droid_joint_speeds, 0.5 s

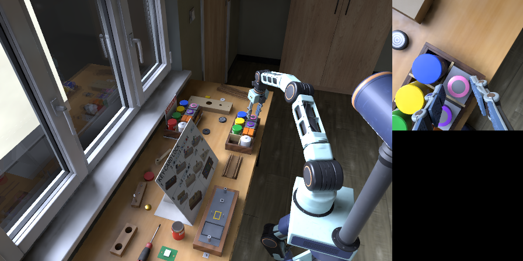R joints 71 66 18 50 -16 57 -11, 363 -634 107, 11 -12 -99, -71 -70 0, 48. Torso joints 356. Base. Camera 209 788 1214, 26 -71 -66, -95 -31 -3

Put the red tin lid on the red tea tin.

[-0.23, -0.14, -0.02, -0.12, 0.03, 0.21, 0.19, 0.47, 0.000, 0.000, 0.000, 0.000]
